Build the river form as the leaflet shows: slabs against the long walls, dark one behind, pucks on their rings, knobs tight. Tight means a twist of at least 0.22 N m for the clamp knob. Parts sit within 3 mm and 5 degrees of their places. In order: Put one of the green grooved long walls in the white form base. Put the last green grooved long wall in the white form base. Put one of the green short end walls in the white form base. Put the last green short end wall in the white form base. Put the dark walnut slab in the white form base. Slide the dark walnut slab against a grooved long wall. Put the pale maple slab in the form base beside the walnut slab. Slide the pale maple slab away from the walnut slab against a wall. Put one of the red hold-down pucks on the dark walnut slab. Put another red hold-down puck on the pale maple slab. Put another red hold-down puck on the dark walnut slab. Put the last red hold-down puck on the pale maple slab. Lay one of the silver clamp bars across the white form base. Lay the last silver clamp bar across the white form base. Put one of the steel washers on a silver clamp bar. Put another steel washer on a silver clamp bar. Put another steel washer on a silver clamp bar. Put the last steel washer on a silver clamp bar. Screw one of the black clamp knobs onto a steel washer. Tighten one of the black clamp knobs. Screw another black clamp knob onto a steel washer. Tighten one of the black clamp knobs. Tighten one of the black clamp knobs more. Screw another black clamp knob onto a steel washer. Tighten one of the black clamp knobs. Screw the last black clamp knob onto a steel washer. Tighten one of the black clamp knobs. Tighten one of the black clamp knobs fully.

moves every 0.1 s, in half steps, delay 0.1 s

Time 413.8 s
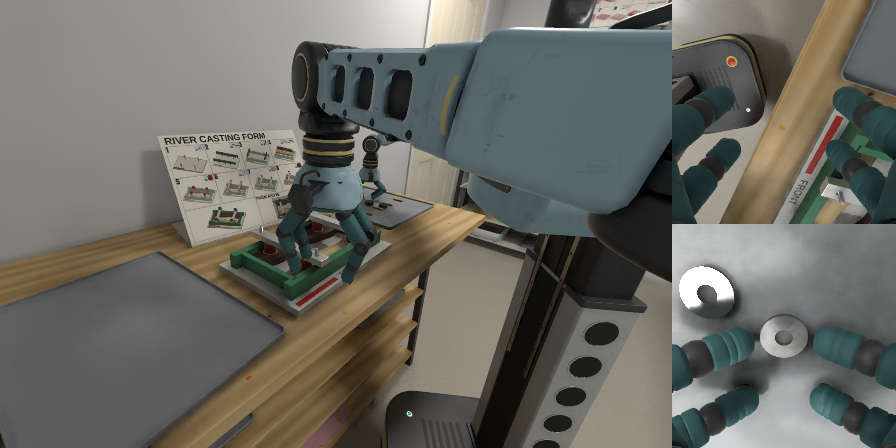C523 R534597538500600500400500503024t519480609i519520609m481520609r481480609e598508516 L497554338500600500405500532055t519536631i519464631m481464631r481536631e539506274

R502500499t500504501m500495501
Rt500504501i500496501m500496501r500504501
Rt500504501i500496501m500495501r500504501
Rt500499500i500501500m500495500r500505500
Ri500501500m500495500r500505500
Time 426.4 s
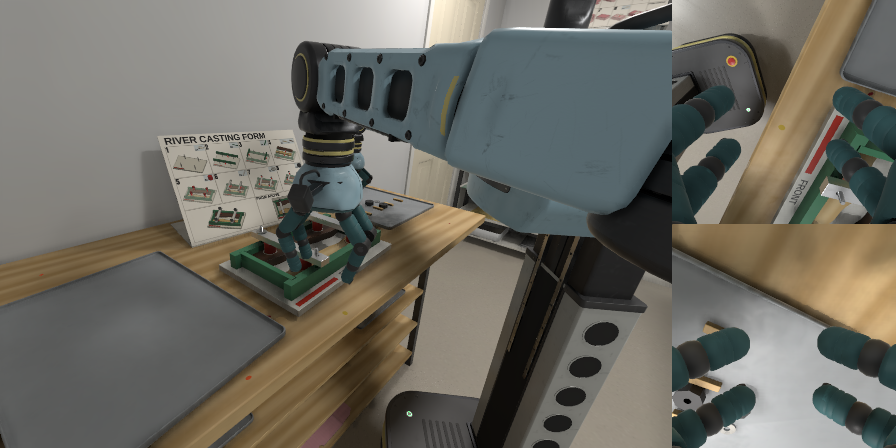C523 R516576494500600502403500522032t519476609i519524609m481524609r481476609e588512517 L497554338500600500405500532055t519536631i519464631m481464631r481536631e539506274

R589526621498494501500
R589526621500494500500e588458486
R589528621
R586528619500496500500
R585526616500496500500
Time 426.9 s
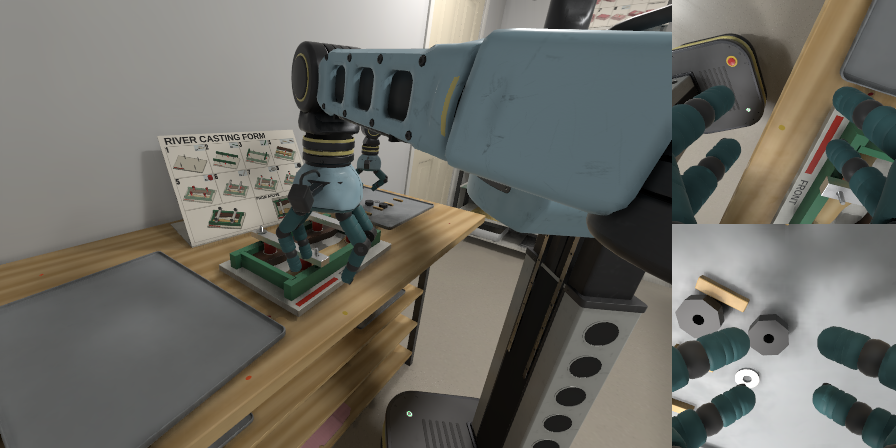C523 R533582518500600500402500519032t519476609i519524609m481524609r481476609e606503514 L497554338500600500405500532055t519536631i519464631m481464631r481536631e539506274

R572522596500496500500
R555516574
R532508543
hold
hold
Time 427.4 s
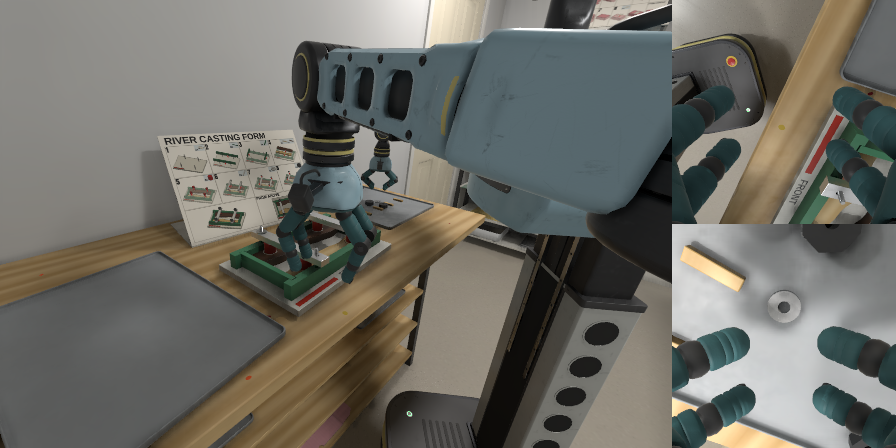C523 R543585532500600500401500517032t519476609i519524609m481524609r481476609e611500512 L497553338500600500405500532055t519536631i519464631m481464631r481536631e539506274

hold
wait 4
R501498496
hold
hold
hold
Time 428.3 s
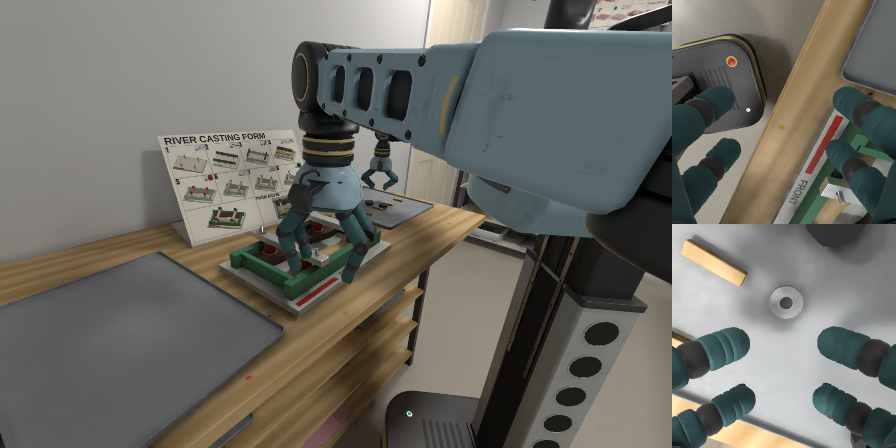C523 R543585532500600500401500517032t519476609i519524609m481524609r481476609e611500512 L497554338500600500405500532055t519536631i519464631m481464631r481536631e539506274

R501510498
R501524498
R501542498
R499552498
R499550498
